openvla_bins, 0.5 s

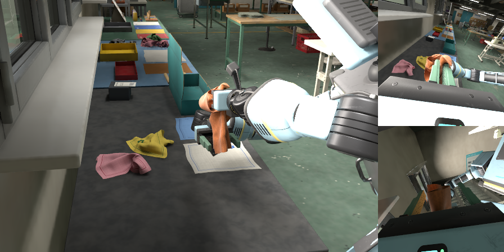R 102 57 1151, 26 34 -90, 97 -10 24, 80. L 92 -90 1087, -26 -22 94, 97 -8 25, 8. Base. Camera 710, 2 -92 -40

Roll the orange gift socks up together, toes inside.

132 133 112 128 128 128 186 128 128 128 128 128 128 17 128 128 128
